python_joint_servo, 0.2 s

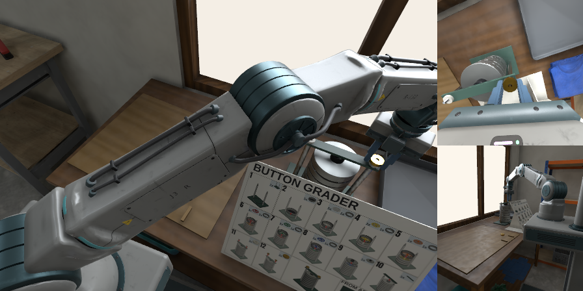R joints 45 61 -5 45 4 74 -28, 539 -506 245, 0 0 -100, -34 -94 0, 29. Torso joints 587. Base. Camera 59 -265 753, 59 21 -78, 35 -94 2
arm.servo_j([0.782, 1.068, -0.080, 0.784, 0.071, 1.292, -0.496])
arm.gripper.move(0.029)
torso.move(0.587)
base.move(0.000, 0.000, 0.000)

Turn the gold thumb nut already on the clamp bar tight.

arm.servo_j([0.748, 1.078, -0.174, 0.772, 0.157, 1.295, 0.012])
arm.gripper.move(0.019)
